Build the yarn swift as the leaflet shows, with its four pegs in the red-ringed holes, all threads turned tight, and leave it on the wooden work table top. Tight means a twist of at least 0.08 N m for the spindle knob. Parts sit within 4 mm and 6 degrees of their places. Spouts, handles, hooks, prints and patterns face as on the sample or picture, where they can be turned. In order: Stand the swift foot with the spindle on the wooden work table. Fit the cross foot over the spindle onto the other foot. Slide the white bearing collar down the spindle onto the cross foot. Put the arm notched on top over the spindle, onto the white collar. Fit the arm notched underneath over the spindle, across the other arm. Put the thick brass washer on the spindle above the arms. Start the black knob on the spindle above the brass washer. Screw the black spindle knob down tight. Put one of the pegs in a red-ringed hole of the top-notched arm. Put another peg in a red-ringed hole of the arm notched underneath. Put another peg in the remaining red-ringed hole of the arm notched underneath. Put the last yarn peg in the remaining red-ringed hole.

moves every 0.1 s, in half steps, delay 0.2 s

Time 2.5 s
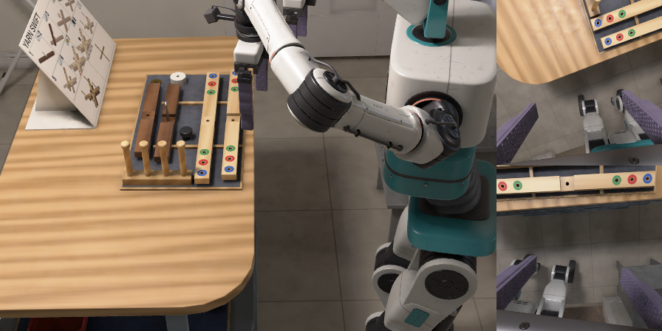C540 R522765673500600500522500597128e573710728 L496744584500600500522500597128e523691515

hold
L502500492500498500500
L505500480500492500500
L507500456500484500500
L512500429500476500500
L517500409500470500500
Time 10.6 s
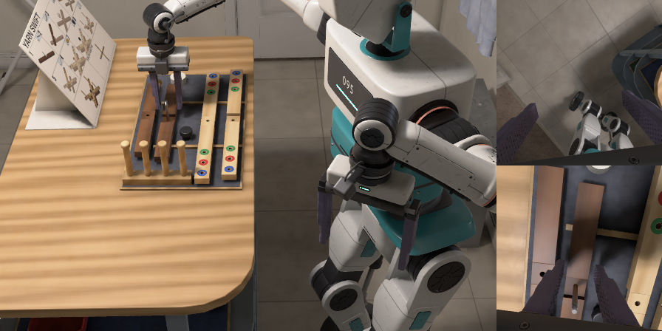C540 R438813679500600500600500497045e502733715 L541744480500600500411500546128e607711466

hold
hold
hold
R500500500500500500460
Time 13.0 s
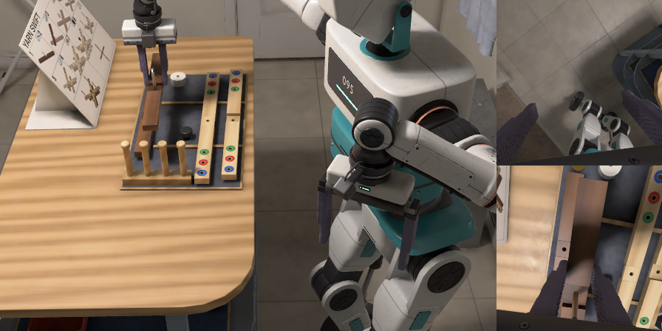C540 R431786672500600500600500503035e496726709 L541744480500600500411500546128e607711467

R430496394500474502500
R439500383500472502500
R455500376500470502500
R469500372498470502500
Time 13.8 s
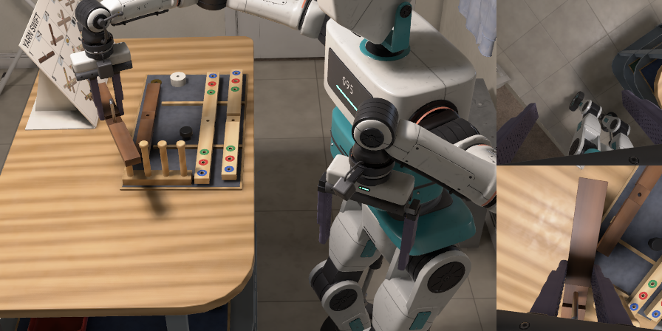C540 R410780625500600500592500540035e472719667 L541744480500600500411500546128e607711467

R549502383498474500500e501490446
R556510395498476500500
R551532419498482500500
R541560444500488500500
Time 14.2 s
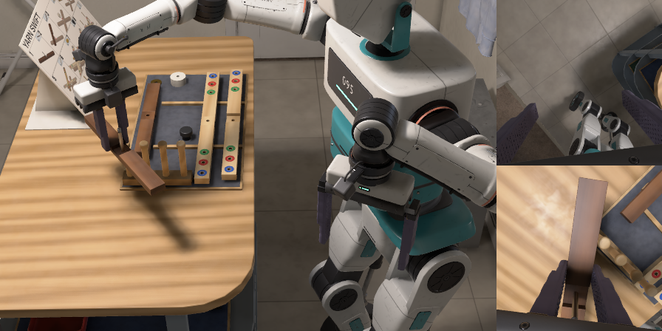C540 R418780598500600501581500559035e471718651 L541744480500600500411500546128e607711467

R530592462500492498500
R522610471498494498500
R519606475498494500500
R517588479
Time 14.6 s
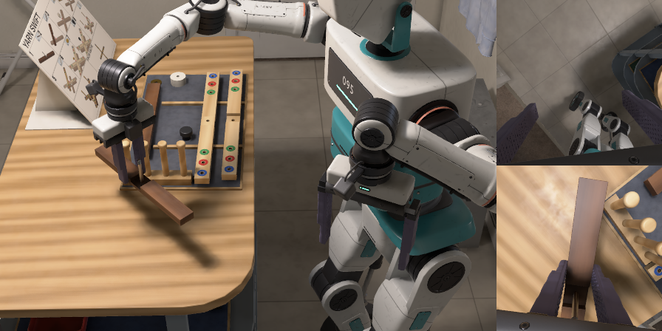C540 R427793584500600501574500567035e470723645 L541744480500600500411500546128e607711467

R513562487500496500500
R508538494
R504518496
R502508498
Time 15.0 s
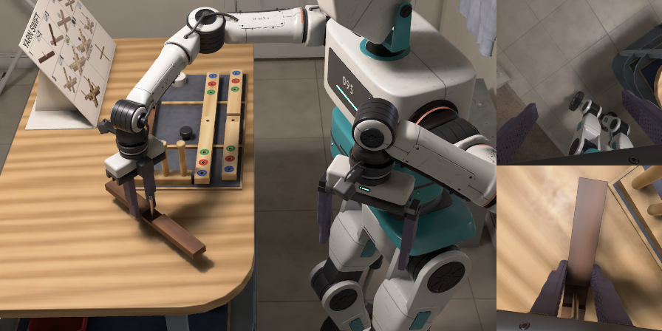C540 R431813580500600501572500570035e469732643 L541744480500600500411500546128e607711467

R502502498
hold
hold
hold
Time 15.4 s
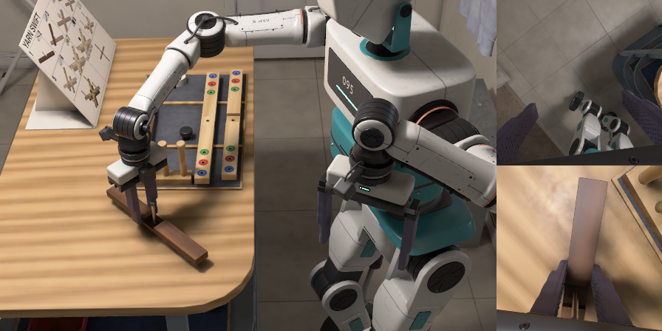C540 R431816579500600500572500570035e469734642 L541744480500600500411500546128e607711467

R500500500
R500504500
R500508500
R500508500
R500508500
R500510500
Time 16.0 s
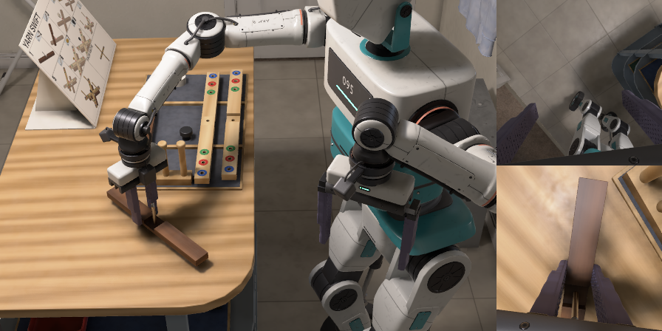C540 R431817579500600500572500570035e469734642 L541744480500600500411500546128e607711467

R500510500
R500508500
R500508500
R500508500
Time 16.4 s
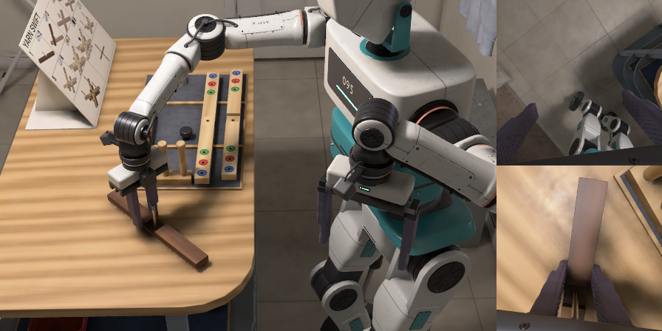C540 R431819579500600500572500570035e469736642 L541744480500600500411500546128e607711467

hold
hold
R500500502
hold
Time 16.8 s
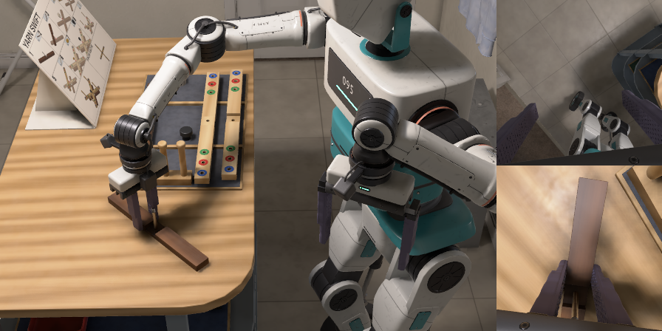C540 R431821579500600500572500570035e469737641 L541744480500600500411500546128e607711467

hold
hold
R500500500500500500510
hold
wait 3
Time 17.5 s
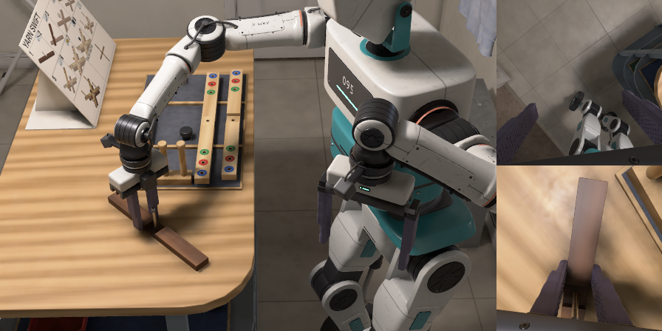C540 R431821579500600500572500570035e469737642 L541744480500600500411500546128e607711467

hold
hold
R500488500
R500470500
R500440506
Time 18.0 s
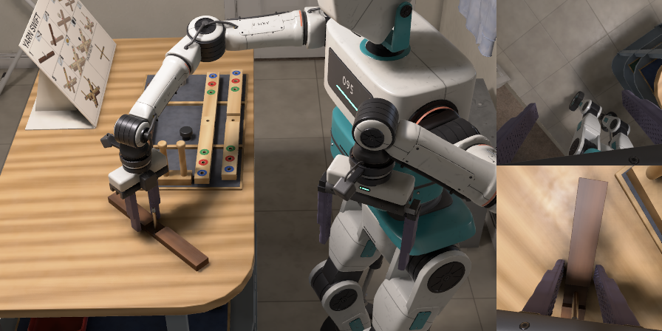C540 R431821579500600500572500570045e469737642 L541744480500600500411500546128e607711467

R501416514500502500500
R498400534500508498500e504442540
R497394554500512498500
R496396568500514498500
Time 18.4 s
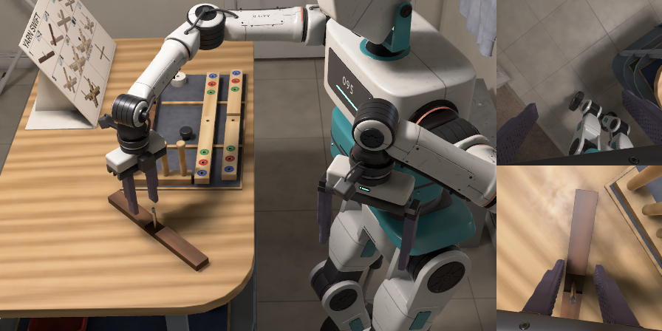C540 R431806581500600500573500569045e469730645 L541744480500600500411500546128e607711467

R494406576500516498500
R493432587500520498500
R494458599500522498500
R492482613500524498500
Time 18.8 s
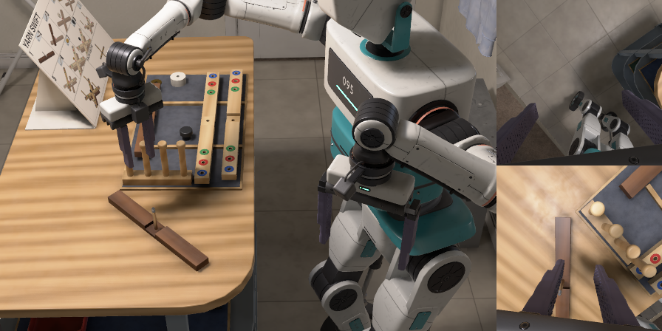C540 R430784597500600499580501560045e471719658 L541744480500600500411500546128e607711467

R491496623500526500500
R493510627500526498500e533508590
R493522623500526498500e535514582
R491538617500526500500e534524574
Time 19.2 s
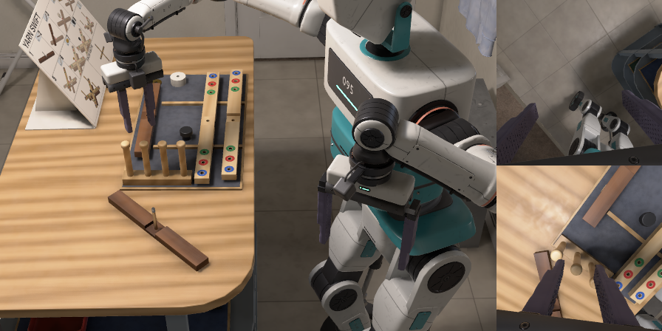C540 R428781622500600498590501544045e475718678 L541744480500600500411500546128e607711467

R492554613500526500500e536526566
R492560611500524498500
R492560611500524500500
R492562611500524500500
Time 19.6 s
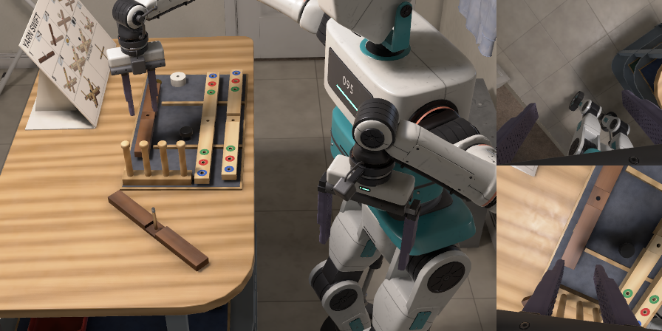C540 R426790648501600497597500525045e484722695 L541744480500600500411500546128e607711466

R492560609500522500500
R491554595500520500500
R492544579500518500500
R495530556500512500500
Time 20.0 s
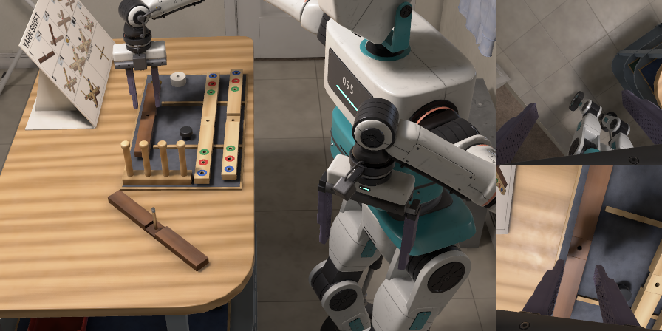C540 R425804671500600496600500508045e491729705 L541744480500600500411500546128e607711467

R498518536502506500500
R499510518502504502500
R498506508
hold
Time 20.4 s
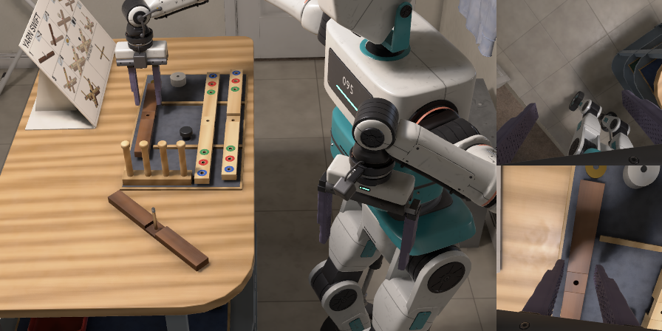C540 R424810682500600496600500500045e494732708 L541744480500600500411500546128e607711467

hold
hold
R500506500
R500514500
R500526500
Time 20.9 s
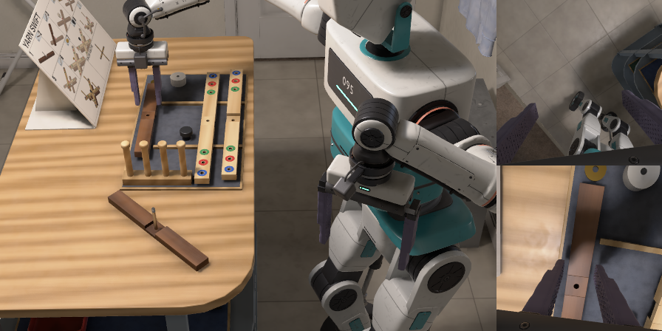C540 R424810683500600497600500499045e494732709 L541744480500600500411500546128e607711467

R500532500
R500528500
R500518500
R500508500
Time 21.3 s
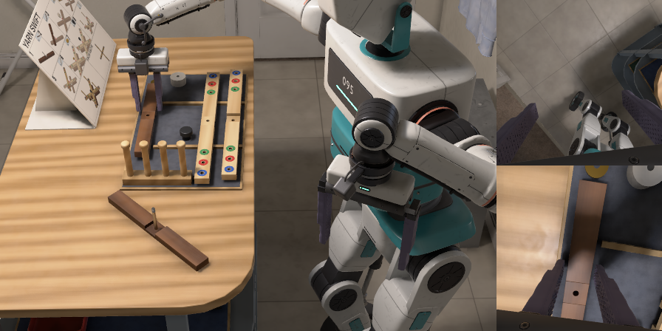C540 R424816683500600497600500499045e494734708 L541744480500600500411500546128e607711467

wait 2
R500500500500500500460
R500500500500500500460
R500500500500500500460
R500500500500500500460
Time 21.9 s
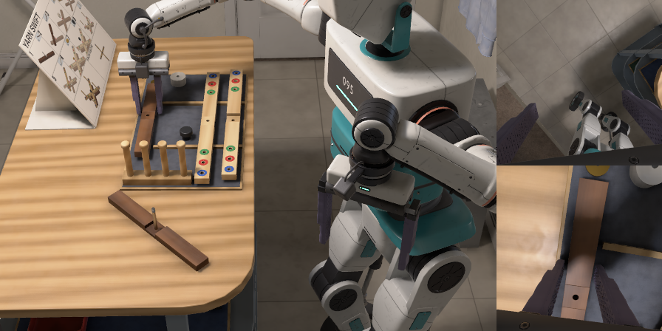C540 R424818683500600497600500499045e494734708 L541744480500600500411500546128e607711467

R500500500500500500490
R500500500500500500490
R500500500500500500490
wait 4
R500486500
R500466498
R502436492498502500500e502478502
